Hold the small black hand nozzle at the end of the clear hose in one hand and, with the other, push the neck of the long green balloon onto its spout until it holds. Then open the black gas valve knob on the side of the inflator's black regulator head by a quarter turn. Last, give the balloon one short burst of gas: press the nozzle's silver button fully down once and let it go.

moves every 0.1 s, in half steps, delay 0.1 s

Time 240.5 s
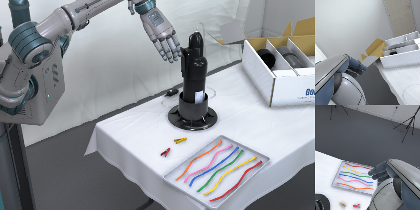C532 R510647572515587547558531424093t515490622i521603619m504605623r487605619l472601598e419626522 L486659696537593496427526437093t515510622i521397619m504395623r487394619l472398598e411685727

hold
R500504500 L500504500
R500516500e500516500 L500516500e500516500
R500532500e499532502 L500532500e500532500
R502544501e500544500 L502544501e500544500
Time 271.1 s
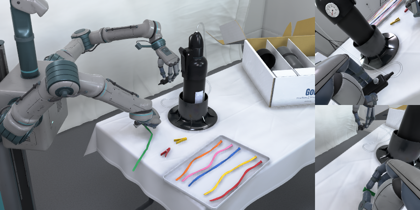C532 R488749611466586538575500566000t518537603i519557604m507534576r492530569l483531561e432658531 L510733678509600501425507566019t516470622i522436623m505436623r488444620l473441608e414715726

R511480468510536503500 L454460442503486480500
R511482468508536502500 L456464442503486480500
R513480468508536500500 L460466435504486478500
R511480468510536501500 L465470430504486478500
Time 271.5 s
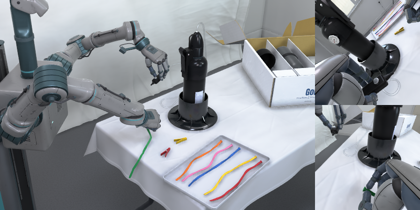C532 R490745606475583550589498546000t518537603i519557604m507534576r492530569l483531561e427657525 L502725667523597505421516559019t516470622i522436623m505436623r488444620l473441608e411719726

R511480468510536503500 L476478429505488483500
R511480468510536503500 L487486428504490485500
R512480470508536502500 L495494428502490486500
R513480468508536500500 L502498426501492488500
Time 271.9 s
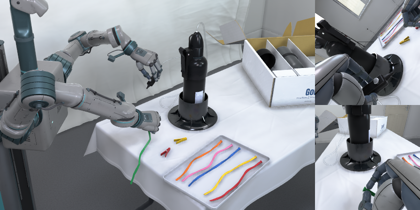C532 R494739598492578562598497517000t518537603i519557604m507534576r492530569l483531561e418658515 L498719650538592512418527551019t516470622i522436623m505436623r488444620l473441608e417709726

R511480468510536501500 L506502427501492490500
R510482470510536503500 L509504428503492488500
R512482480508532502500e486512475 L509504428503492488500
R512484493506526502500e497512482 L509504428501492488500
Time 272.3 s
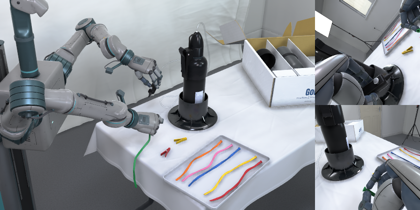C532 R497735592508573567599498490000t518537603i519557604m507534576r492530569l483531561e414660508 L499719635545588517418533546019t516470622i522436623m505436623r488444620l473441608e429690718

R510490509504518501500e509506498 L511504428501492488500
R510494524e517498513 L511504428501492488500
R509496527e519496515 L509504438501494490500
R504498522e515498512 L507504452500496492500
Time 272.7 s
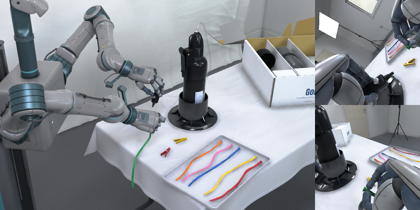C532 R499733594515572568598499480000t518537603i519557604m507534576r492530569l483531561e417661510 L502720619551583521418540541019t516470622i522436623m505436623r488444620l473441608e440674703

R502498515e509500507 L504500472
Re503500503 L501500490501498498500
hold
L500500500
